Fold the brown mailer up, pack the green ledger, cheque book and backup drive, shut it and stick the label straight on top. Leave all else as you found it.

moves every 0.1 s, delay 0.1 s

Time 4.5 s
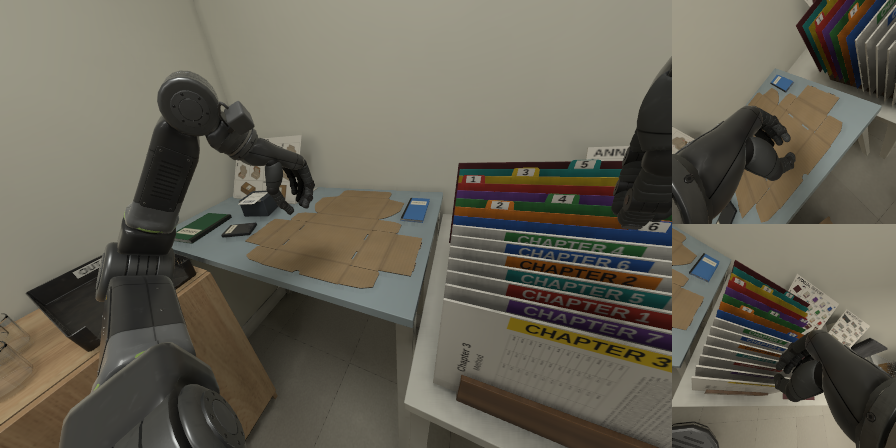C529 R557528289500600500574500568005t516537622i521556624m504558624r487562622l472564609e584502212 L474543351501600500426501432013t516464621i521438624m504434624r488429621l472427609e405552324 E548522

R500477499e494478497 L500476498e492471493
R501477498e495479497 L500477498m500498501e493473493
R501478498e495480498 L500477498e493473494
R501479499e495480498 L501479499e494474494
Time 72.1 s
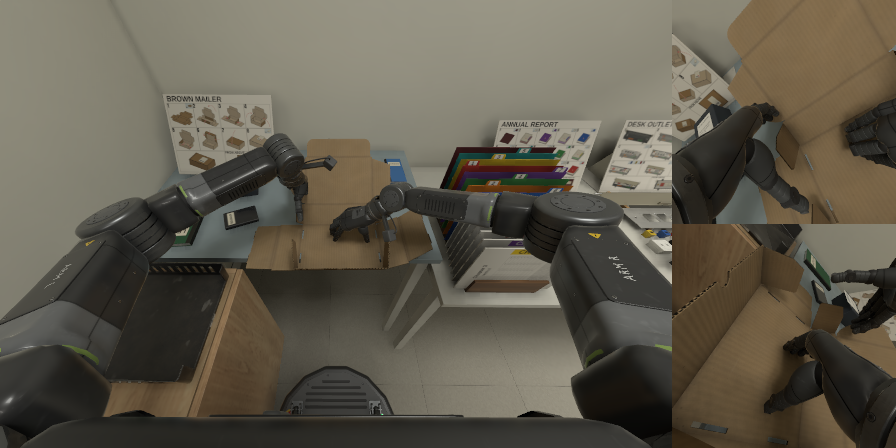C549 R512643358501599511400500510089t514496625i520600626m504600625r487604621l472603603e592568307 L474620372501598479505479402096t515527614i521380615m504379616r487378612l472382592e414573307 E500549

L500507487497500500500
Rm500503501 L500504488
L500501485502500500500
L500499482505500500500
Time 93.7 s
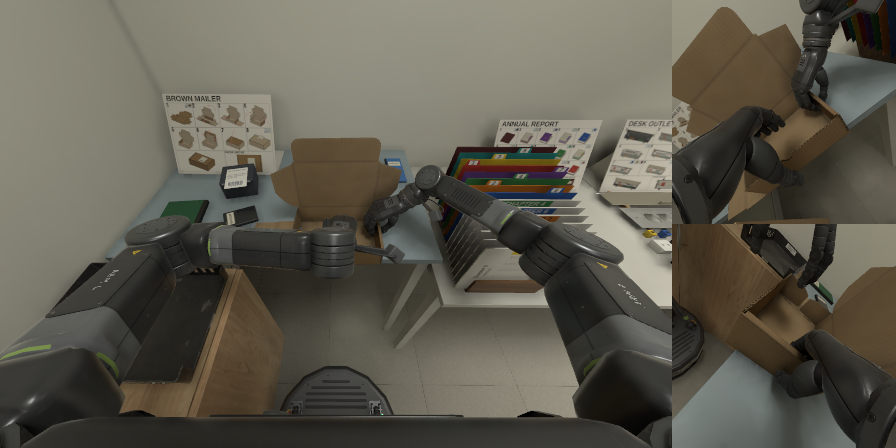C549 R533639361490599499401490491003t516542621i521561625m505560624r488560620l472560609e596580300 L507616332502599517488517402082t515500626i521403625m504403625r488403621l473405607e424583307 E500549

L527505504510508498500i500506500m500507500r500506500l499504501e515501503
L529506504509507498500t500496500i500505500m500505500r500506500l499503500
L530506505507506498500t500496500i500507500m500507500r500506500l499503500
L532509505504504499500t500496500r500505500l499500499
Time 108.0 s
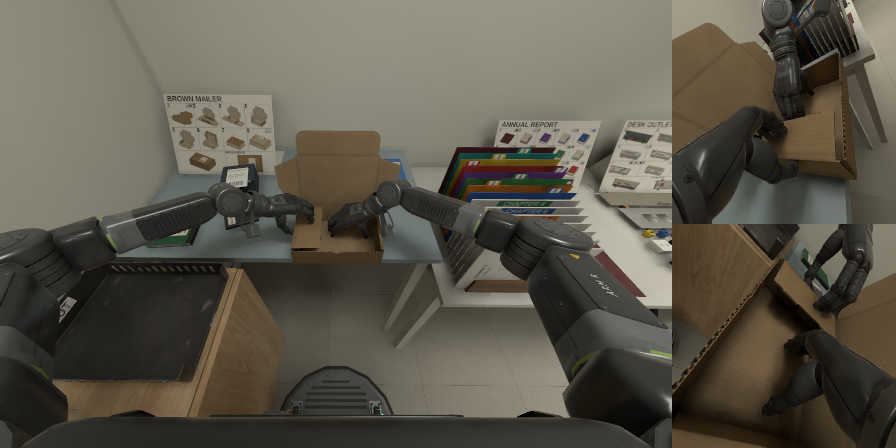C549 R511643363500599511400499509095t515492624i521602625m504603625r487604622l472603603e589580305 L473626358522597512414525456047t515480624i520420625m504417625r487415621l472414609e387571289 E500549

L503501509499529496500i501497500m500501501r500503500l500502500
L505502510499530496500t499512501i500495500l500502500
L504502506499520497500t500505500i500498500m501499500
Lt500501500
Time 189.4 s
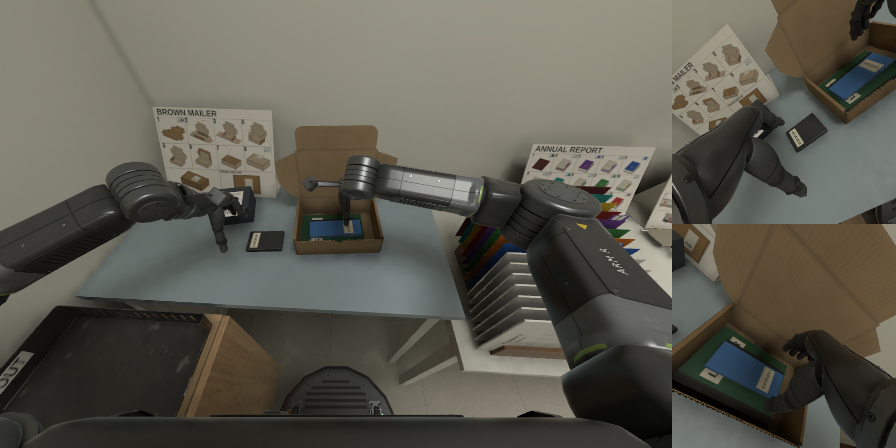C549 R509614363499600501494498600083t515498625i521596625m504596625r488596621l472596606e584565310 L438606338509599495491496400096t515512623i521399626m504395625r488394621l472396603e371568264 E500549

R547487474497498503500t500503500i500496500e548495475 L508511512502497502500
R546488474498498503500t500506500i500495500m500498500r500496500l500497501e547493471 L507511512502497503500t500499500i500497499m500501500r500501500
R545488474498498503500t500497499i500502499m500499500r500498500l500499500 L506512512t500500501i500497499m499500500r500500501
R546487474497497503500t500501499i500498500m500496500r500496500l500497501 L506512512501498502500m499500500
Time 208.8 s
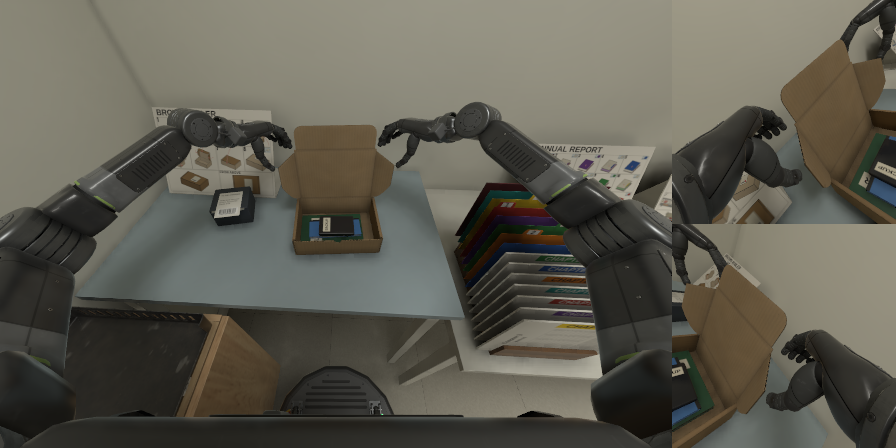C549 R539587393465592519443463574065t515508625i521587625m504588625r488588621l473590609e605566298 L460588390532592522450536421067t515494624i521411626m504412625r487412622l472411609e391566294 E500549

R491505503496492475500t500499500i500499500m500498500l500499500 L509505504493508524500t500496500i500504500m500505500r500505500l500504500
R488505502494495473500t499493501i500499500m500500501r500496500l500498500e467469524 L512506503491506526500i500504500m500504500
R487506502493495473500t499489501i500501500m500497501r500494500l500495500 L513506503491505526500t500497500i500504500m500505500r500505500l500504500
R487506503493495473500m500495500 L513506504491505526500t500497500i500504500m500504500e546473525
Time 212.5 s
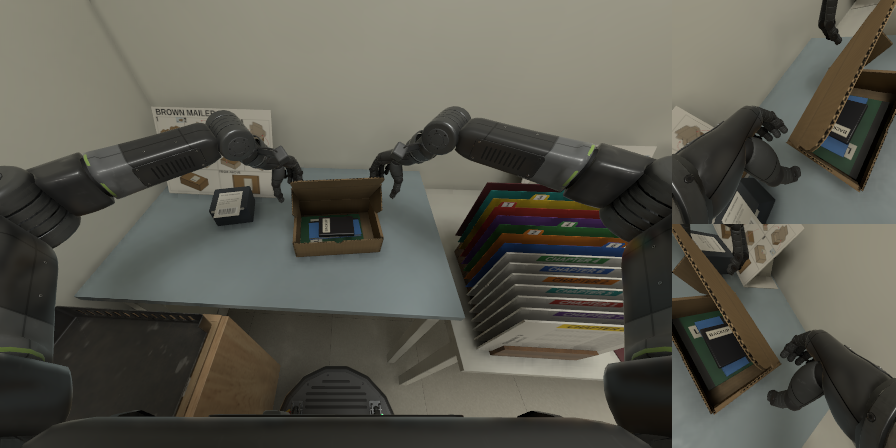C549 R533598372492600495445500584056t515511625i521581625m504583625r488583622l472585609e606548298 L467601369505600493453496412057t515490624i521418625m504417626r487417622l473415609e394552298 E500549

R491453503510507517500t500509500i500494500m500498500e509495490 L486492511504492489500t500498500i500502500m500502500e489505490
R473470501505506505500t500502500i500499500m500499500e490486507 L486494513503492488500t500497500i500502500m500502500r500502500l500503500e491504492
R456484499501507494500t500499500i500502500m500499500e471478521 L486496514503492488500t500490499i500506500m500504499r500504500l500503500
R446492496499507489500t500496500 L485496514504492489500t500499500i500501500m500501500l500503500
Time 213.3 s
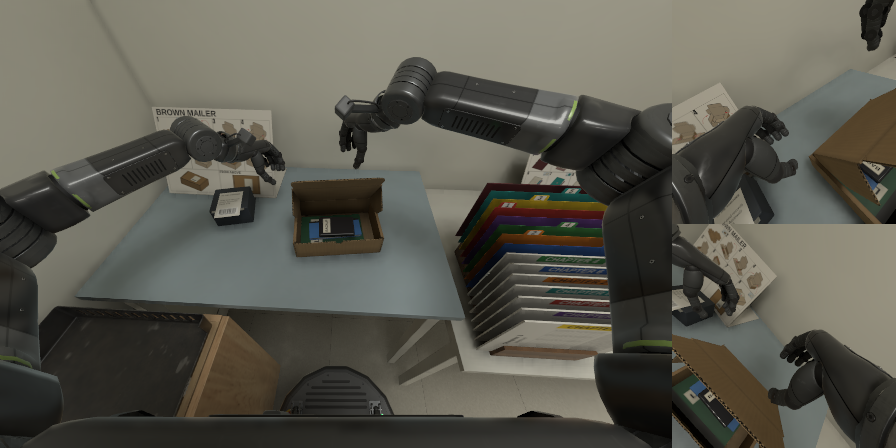C549 R507577373490599509462488592052t515514625i521580626m504581625r488581622l472583609e590536307 L457597381536593507477516404039t515478624i521425625m504424625r487424622l473421609e387557291 E500549

R490497497500502497500e485492503 Li500499500
Re497500501 Lt500503500
R504499499
hold
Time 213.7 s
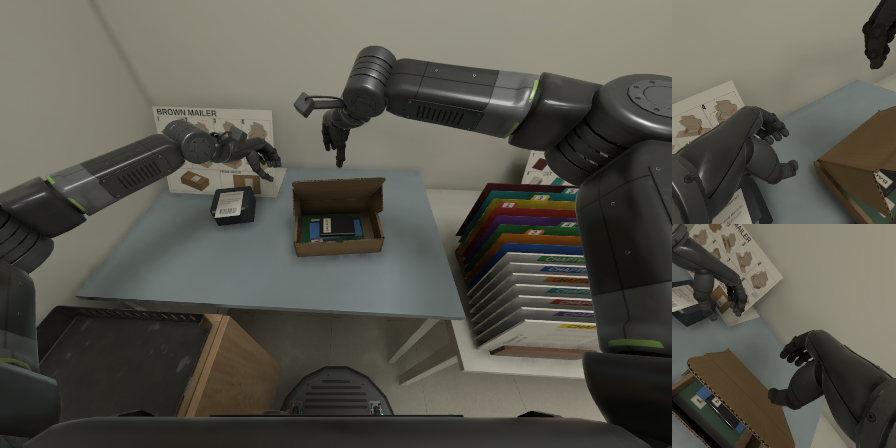C549 R499575372497600508465491593052t515513625i521580626m504581625r488581622l472583609e581531310 L455596383541590510481519404041t515481624i521425625m504424625r487424622l473422609e386558290 E500549

hold
hold
hold
hold
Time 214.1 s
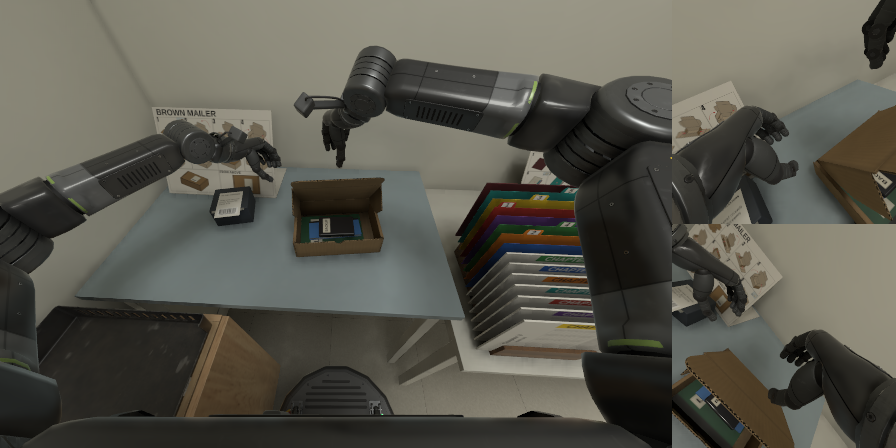C549 R499575372497600508465491593052t515513625i521580626m504581625r488581622l472583609e581532310 L455596383541591510481519404042t515481624i521425625m504425625r487424622l473422609e386558290 E500549

hold
R502507483501499501500t500499500i500501500r500501500l500501500 L508506506499497501500t500499500i500502500m500502500r500502500l500502500
R502516468502499501500t500497500i500503500m500502500r500502500l500503500 L515512513498494501500t500495500r500504500l500503500
R503523461504499502500t500496500i500504500m500504500r500504500l500503500 L520515516497494501500t500498500m500502500r500502500
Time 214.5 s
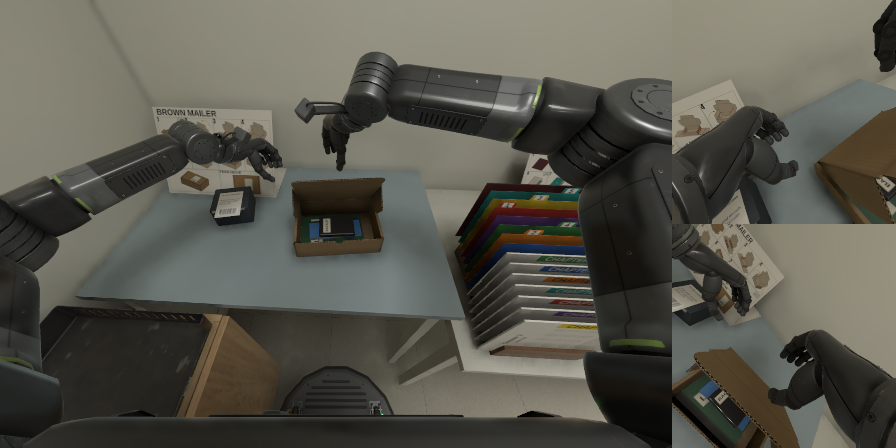C549 R499578368496600509464490593053t515513625i521581626m504581625r488581622l472583609e583532310 L456598385540591510484518403040t515481624i521425625m504425625r487425622l473423609e387558291 E500549

R504525464506499502500t500498500i500502500m500503500r500502500e517508495 L519515517497494501500t500495500i500502500m500502500r500504500l500503500
R503528467507499503500t500492500i500506500m500506500r500506500l500504500 L518515517498493501500t501486497i500508499m500505499
R502530470509500503500t500494500i500502500m500502500r500502500l500502500 L518515516498494500500t500501500i500501500m500501500
R501533473509500504500t500488499i500507499m500506500r500507500l501503499 L521515512499496500500t501491498i500505499m500504499
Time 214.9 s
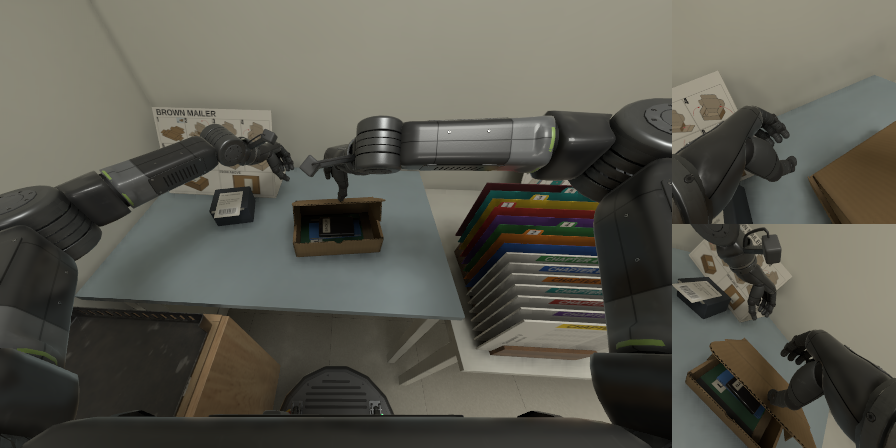C549 R500588354493598519464480591061t515510625i521586626m504586625r487586622l472589609e590536307 L464605393539592510493514401026t516471623i521431625m504429625r487429622l473427609e396560299 E500549

R501535476509500504500t500492499i500502499m500502500r500502500l500502499 L525515508t499506502i500499501m500500501
R501537479509500504500t501486499i500507500m500507500r500507500l500505498 L528515505
R502538482510500504500t501491499i500502500m500502500r500502500l500501500e501535500 L528515504
R501539487510500504500t501486499i500507500m500507500r500507500l500504499 L528514504e523505511
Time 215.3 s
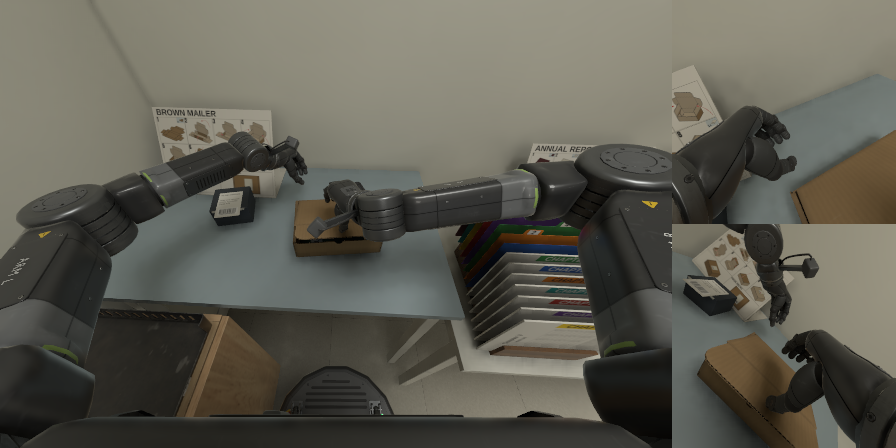C549 R500603346487594532466466587076t515500624i521592625m504591625r487592622l473592608e593549307 L474611397539592510495513401030t515475625i521430626m504430626r487430622l473427609e405564304 E500549

R501538491510500504500t501492499i500502500m500503500r500503500l500502500 L526515503500499500500t500501500
R501530493511500504500t501488498i500508500m500508500r500508500l500508497 L518513502
R502521494512500504500t501491498m500506500 L509514499
R502515496511500504500 L504512498
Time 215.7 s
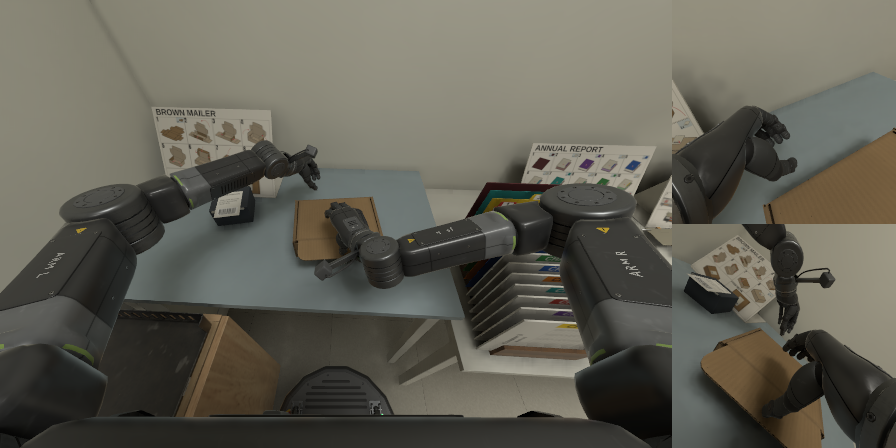C549 R500616343481587546468450581094t516489623i521598625m504598625r487599622l473597606e593564306 L483618398539592510496512401032t515476625i521430626m504430626r487430622l473427609e413566308 E500549

R501513499510500503500t500497499 L504513497
R502514501509501503500t500499499l499503499 L504513498
R502514502508501503500t501500500e498516496 L504513498
R502510502505500502500t501501500 L503510498
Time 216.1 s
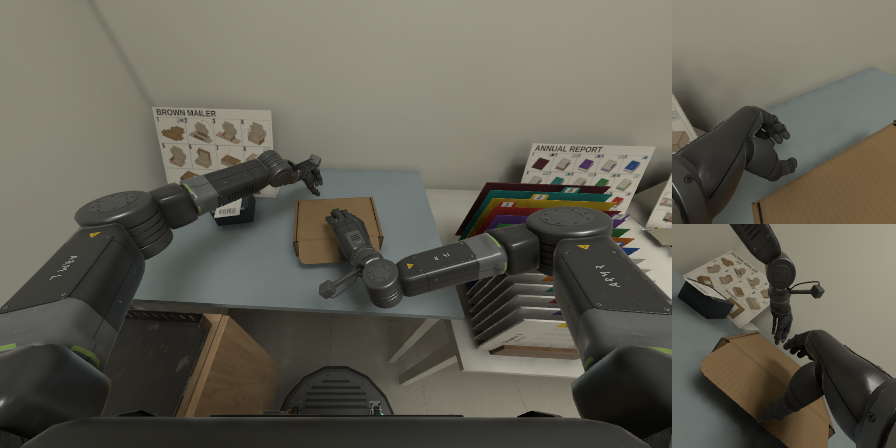C549 R500621343477579557472438573096t514488622i521601625m504601625r487601622l473600605e594573304 L485624398539592510496513401032t515477625i521430626m504430626r487430622l473427609e415570308 E500549

Rt501501501 L502507496
Rt501502501 L501504496
Rt501503501 L501502495
hold
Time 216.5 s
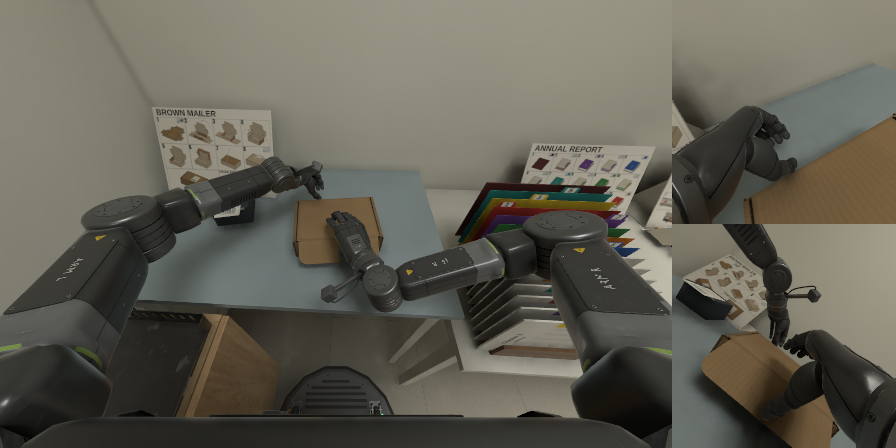C549 R500622343476577559472436572096t515489623i521601625m504601625r487601622l472601604e594575303 L485627397539592510496513401032t515477625i521430626m504430626r487430622l473427609e416572308 E500549

Rt502503501
Rt502504501
hold
R500500502t502504501
R500496500499501499500t502505501 Lt500502500
R499491498497500498500
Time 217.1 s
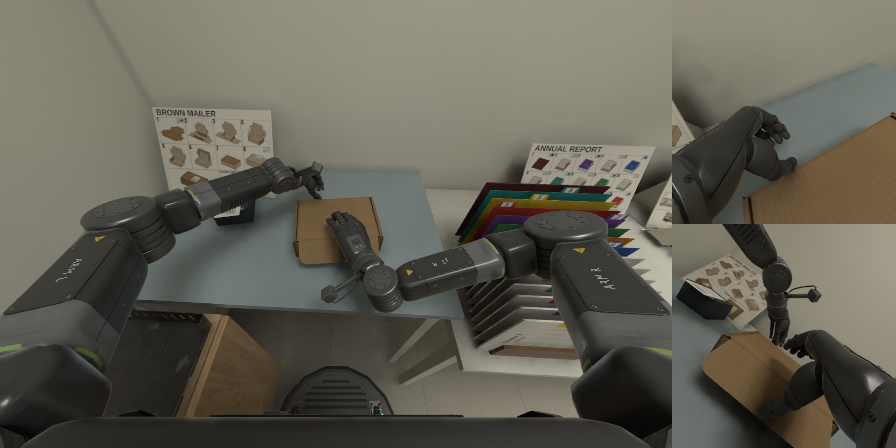C549 R500623343476577559472436572095t515490623i521601625m504601625r487601622l472601604e594575303 L485627396539592510496513401031t515476625i521430626m504430626r487430622l473427609e415572308 E500549

R499487495496500497500t502506502
R500486493495500497500
R500485490494500497500t500503501
R501487488494501498500t499499500e499487504 L500499498t501502500
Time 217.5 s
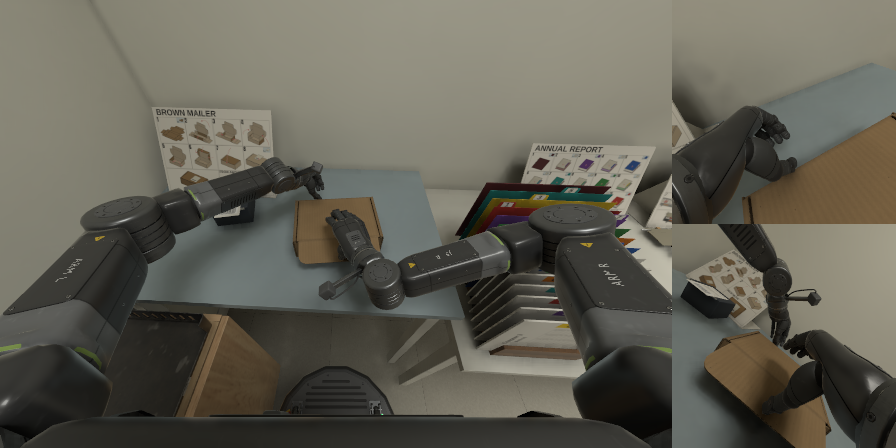C549 R500619340478582554470442576090t517495625i521601625m504601625r487601622l472601604e594571304 L486627396539592510496512401031t515476624i521430626m504430626r487430622l473427609e416572307 E500549

R501499485495502498500t498497499e495497503
R501512484496503498500e493507502
R501511489t499498499 Lt500503500
R501504496499501500500
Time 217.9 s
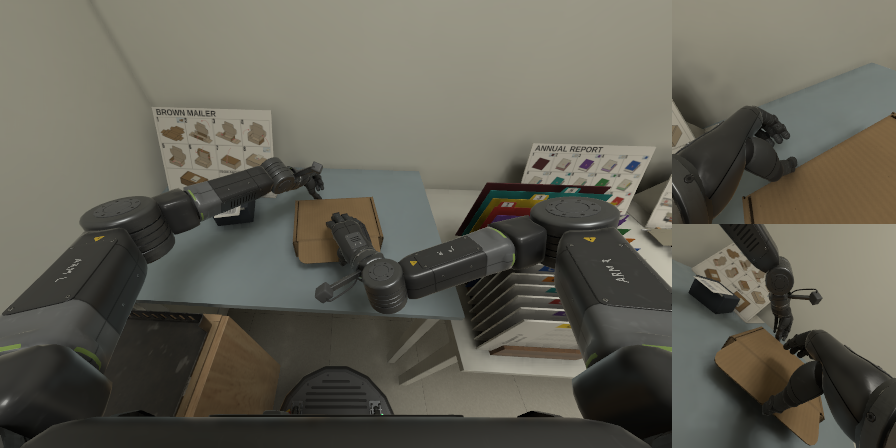C549 R501618334482586548470449581092t515494625i521601625m504601625r487601622l472601604e593570305 L485627396539592510496513401031t515476624i521430626m504430626r487430622l473427609e415572307 E500549

R501500499500501500500
hold
Lt500504501
hold
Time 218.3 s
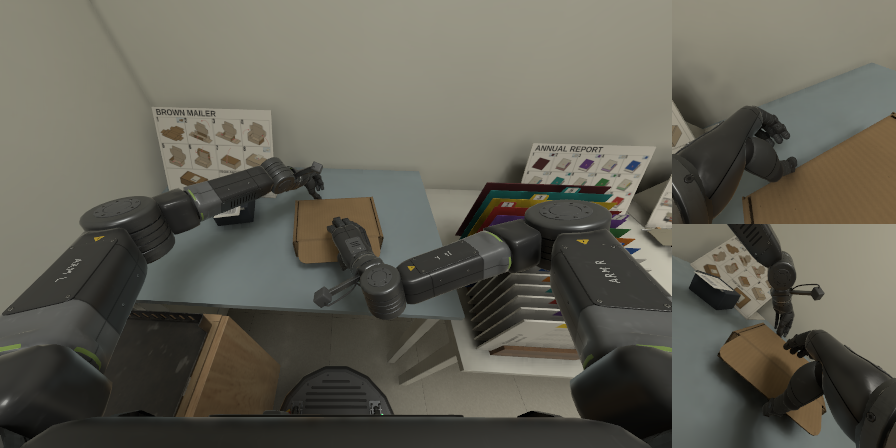C549 R501620334483586547471450582093t515493624i521601625m504601625r487601622l472601604e592571305 L486627396539592510496512401031t515476624i521430626m504430626r487430622l473427609e415572307 E500549

hold
hold
R500499500 Lt499504500
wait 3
R501509501
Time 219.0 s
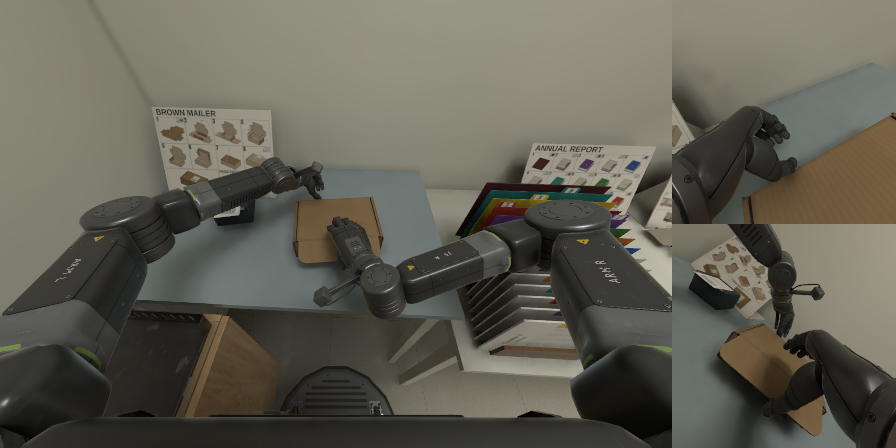C549 R501620334483586547471450582093t515493624i521601625m504601625r487601622l472601604e592571305 L486627396539592510496512401031t515476624i521430626m504430626r487430622l473427609e415572307 E500549

R501518503501500500500
R500516507502500501500 Lt500504501
R499507511503500501500
R499501513503500501500e499498501
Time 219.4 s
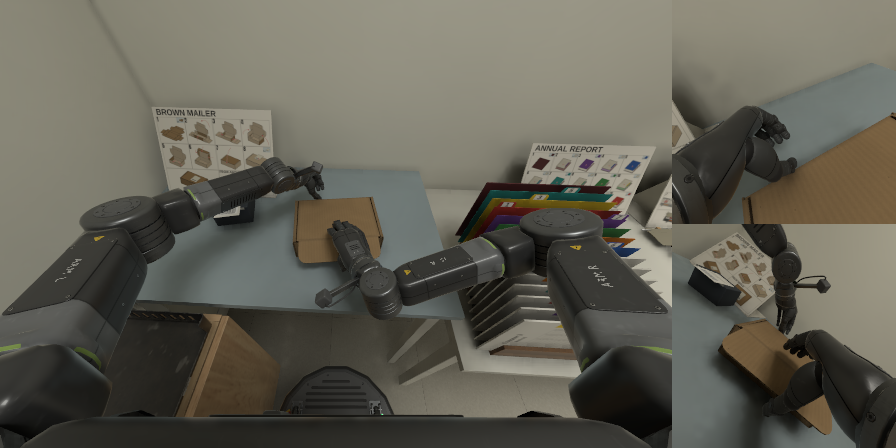C549 R501625336482585549472448581093t515493624i521601625m504601625r487601622l472601604e592575304 L486627396539592510496512401032t515477624i521430626m504430626r487430622l473427609e415572307 E500549

R499498512503500501500e499496502
R500496511504500501500
R500496509504500501500
R501497507t499505502
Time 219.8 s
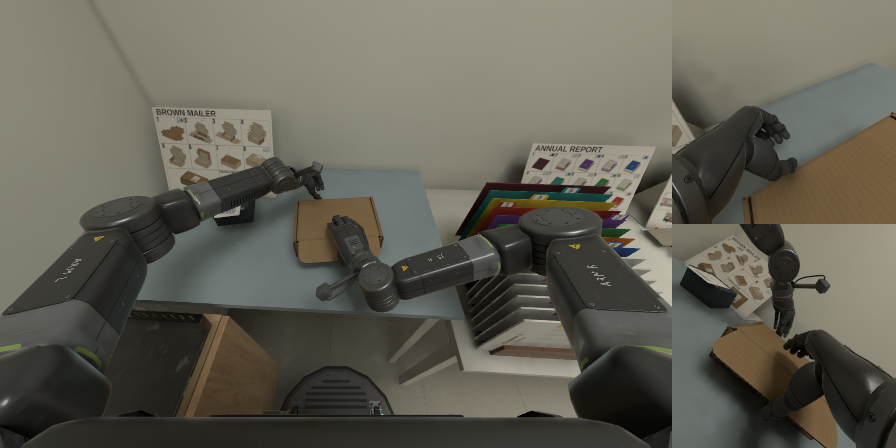C549 R501625342481583553472444578096t516487623i521601625m504601625r487601622l472601604e592574305 L485627396539592510496513401031t515476625i521430626m504430626r487430622l473427609e415572308 E500549

Rt499508502
Rt499510503
R500498502t499512503 Lt501506500
R500498503501500501500t499512504
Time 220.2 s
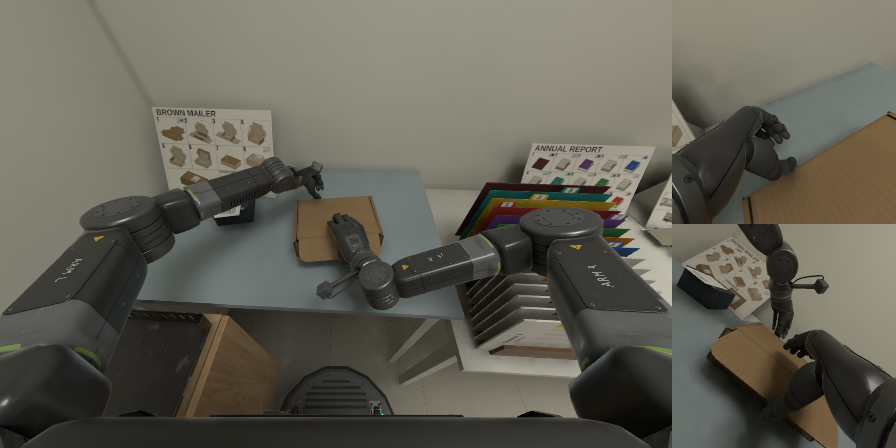C549 R501625343481582553472443578096t515486622i521601625m504601625r487601622l472601604e592574305 L485627396539592510496512401030t514475624i521430626m504430626r487430622l473427609e415572308 E500549

R500495507503500501500t500514504 Lt501507500
R500492511504501501500t500514504
R499487515502501501500t501515504 Lt502510502
R498484517499500500500t501516504 Lt502512502
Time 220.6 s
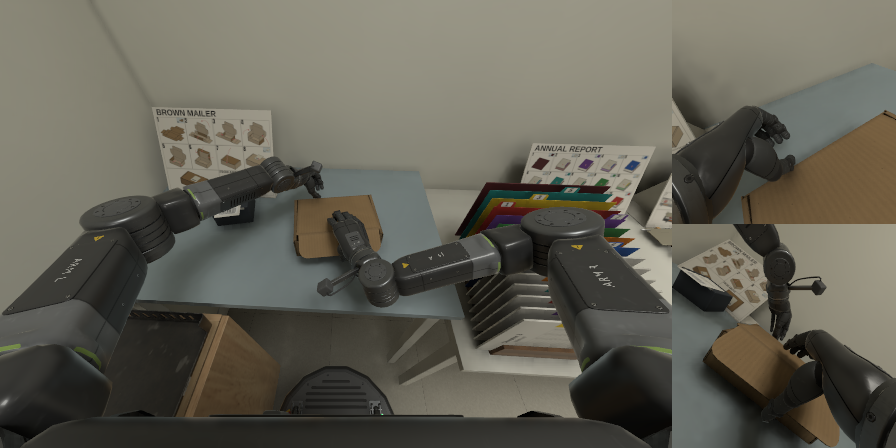C549 R501623345480581555473441576096t514488623i521601625m504601625r487601622l472601604e592574305 L485627397539592510496513401027t514471623i521430626m504430626r487430622l473427609e415572308 E500549

R498484518496500498500t501516504e498478507 Lt502514502
R498485517493500497500 Lt503514502
R497487517494500498500 Lt503515502
R497491517497500499500 Lt503516502
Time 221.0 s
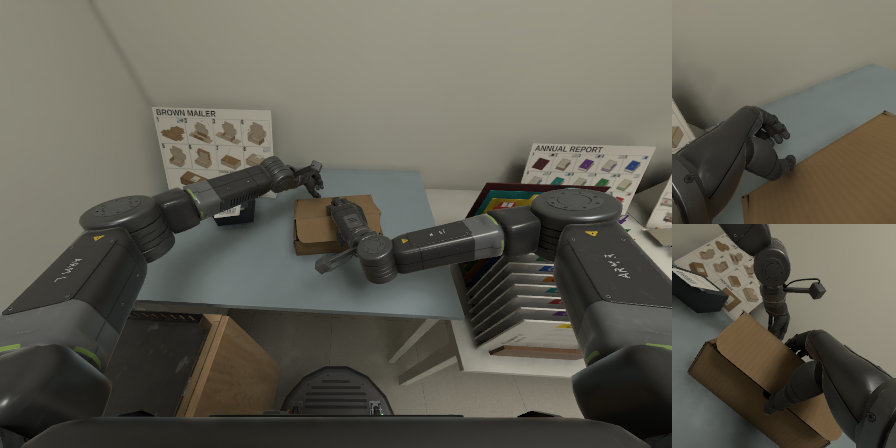C549 R500618351482585549471448580091t514496625i521602625m504601625r487601622l472601604e592567306 L485627397539592510496513401027t515472624i521430626m504430626r487430622l473427609e415572308 E500549

R498495518t502508501 Lt503516502
R498498517498501500500t502506501i500498501 Lt502516501
R498501513495501498500t502503500
R498502507491500496500t501501500
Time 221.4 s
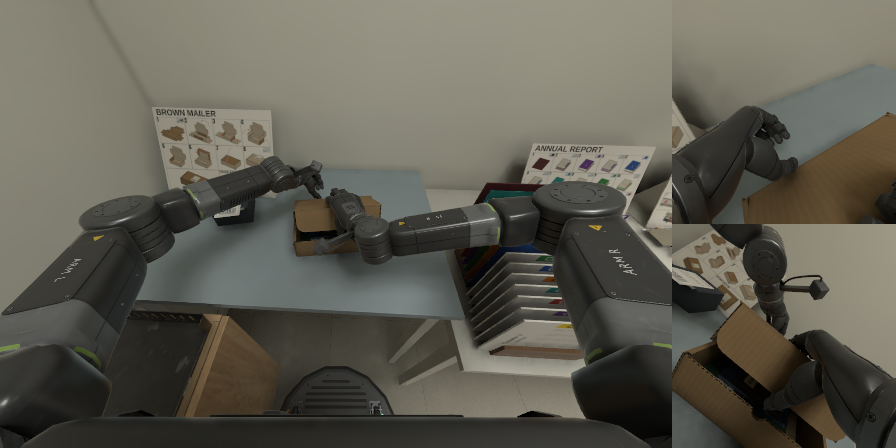C549 R499617358483587546471451583087t515499626i521601625m504601625r487601622l472601604e591564307 L485627396539592510496513401033t516478625i521430626m504430626r487430622l473427609e415572307 E500549

R499502504489500496500t501500500e494484505
R499502502489500497500t501500500e492484505
R498503500490500497500t501500500 Lt500508501
R499503499490500496500t501500500
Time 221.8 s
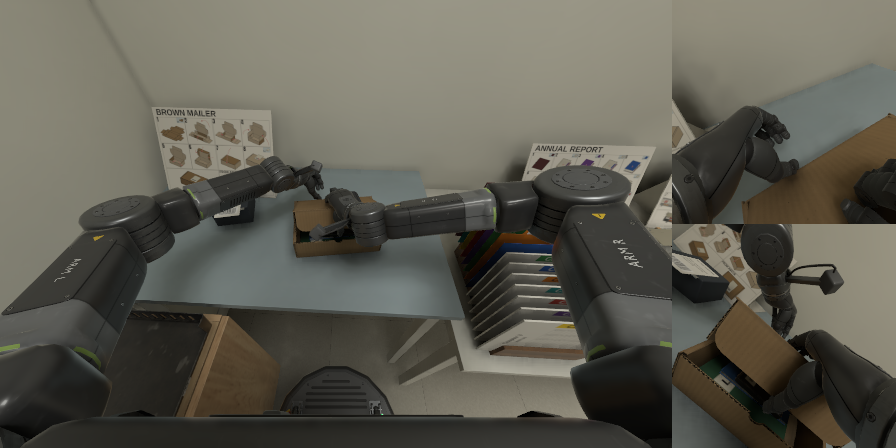C549 R499618360488594533469465589092t515495625i521603625m504601625r487601622l472601604e588558309 L485627396539592510496512401035t516480625i521430626m504430626r487430622l473427609e415572307 E500549

R499505497490500496500 Lt500507501
R499507497490500496500t500502500i501495501 Lt500507500
R499509495488500496500t499503501i501493502 Lt500507500
R500508494487499496500m501497501 Lt499506500
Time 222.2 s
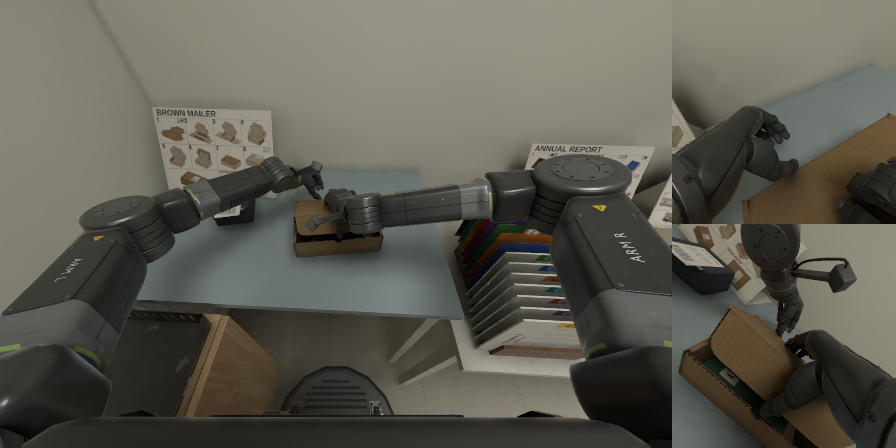C549 R499620359492597522468477592096t517491624i520604624m504603625r487601622l472601604e585555311 L485627397539592510496513401034t516479625i521430626m504430626r487430622l473427609e415572308 E500549

R500507493487499496500t498505501i501494501
R500507493488499495500i501494501m501497501 Lt499505500
R499507493488500495500t498505501
R499506495489500496500t498503501m501494501e488492504 Lt499505500
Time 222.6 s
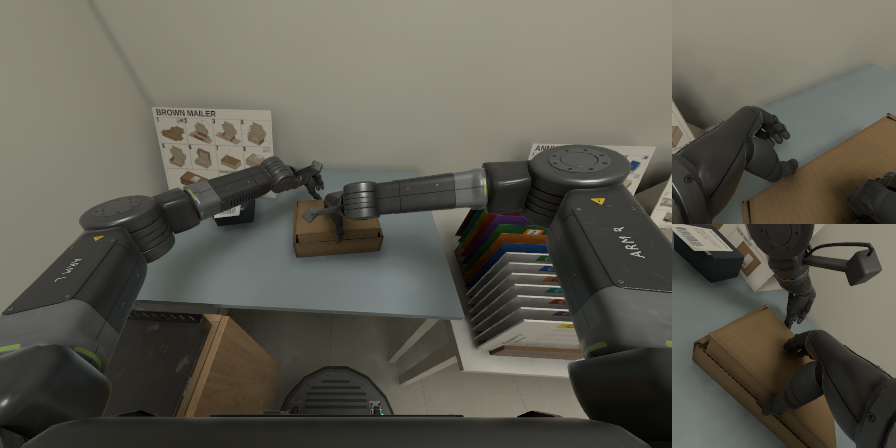C549 R499622357498600506467493594093t516494624i521600625m504604625r487601622l472601604e583552312 L485627396539592510496512401034t515479625i521430626m504430626r487430622l473427609e415572307 E500549

R500506495490499496500 Lt499504500e501499501
R500507494490499497500i500498501m501493501
R500504496493500498500t500499500i500501500m500494501
Rt501497499i500503500 Lt500496500
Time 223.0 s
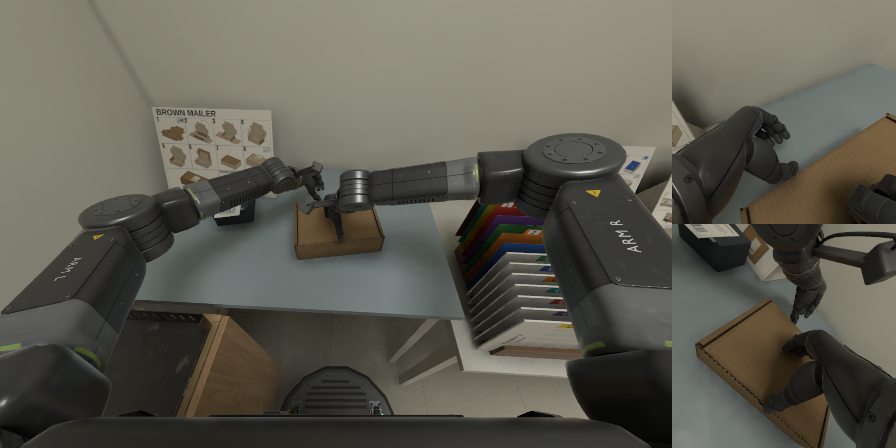C549 R499623355502600494467506594088t514496625i522597626m504601625r487601622l472601604e579548313 L486627396539592510496512401037t515482625i521430626m504430626r487430622l473427609e415571308 E500549

Ri499503499 Lt500495500
Lt501495500
hold
Ri500501500 Lt500499500
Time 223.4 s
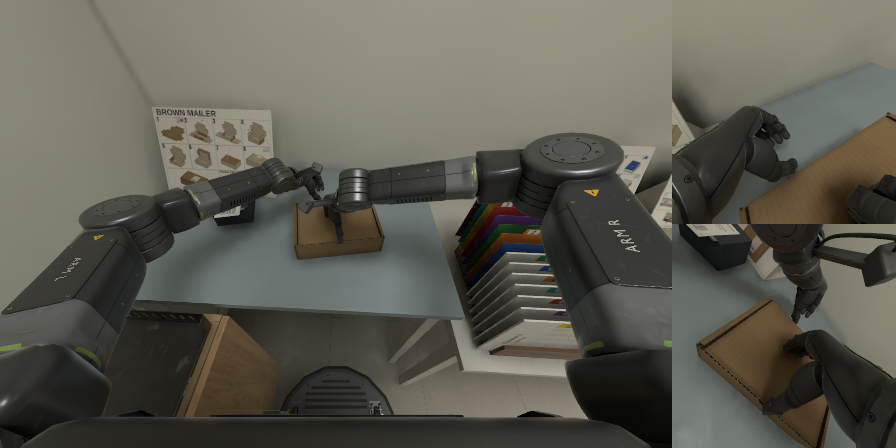C549 R499623356502600494467507594093t515493624i521600625m504601625r487601622l472601604e578548313 L486627396539592510496513401032t515477625i521430626m504430626r487430622l473427609e415571308 E500549

R502501496498499500500 L500497499
R503489494500497500500 L498486500500498500500
R505477494503494501500t500502500i500497500r500498500 L494475500501496501500
R513476501501492500500t500506501i500497501m500501500l500498501 L486471491505494504500
R522485509497492498500t500512502i500494501m500500499r500496500l500496502 L478474479509493507500
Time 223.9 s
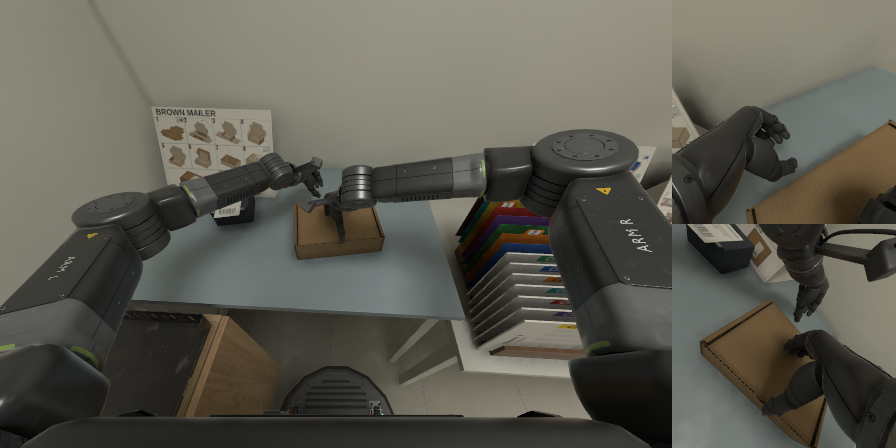C549 R500619354502600496463504593090t515493624i521600626m504597626r487601622l472601604e582546312 L484622396538592511499513401032t515477625i521430626m504430626r487430622l473427609e414569307 E500549

R527490514495491497500t500503500i500497500m500499499l500499501 L471476472513492509500
R527491514494491497500t500506501i500497500r500495500l500496502 L468480468515492510500
R527492514494491497500t500496499i500503499m500498500r500499500l500501500 L464485467516492510500
R527492514495491498500t500500499i500498499m500495500r500496500l500496502 L462491467517493510500
